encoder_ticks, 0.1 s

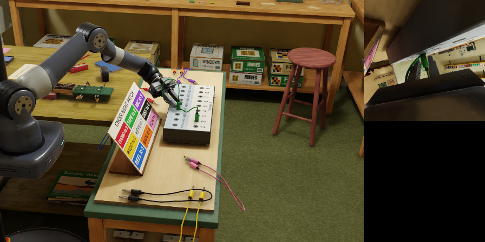R joints -56 73 48 -66 80 121, 564 381 100, 71 -56 -43, 63 78 0, 22. Torso joints 529. Base. Camera 772 -1329 998, -9 86 -49, 99 12 2
1415,2884,2593,1295,2964,3421,22,529,0,0,2048

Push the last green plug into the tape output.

1388,2870,2587,1309,2993,3412,21,530,0,0,2048
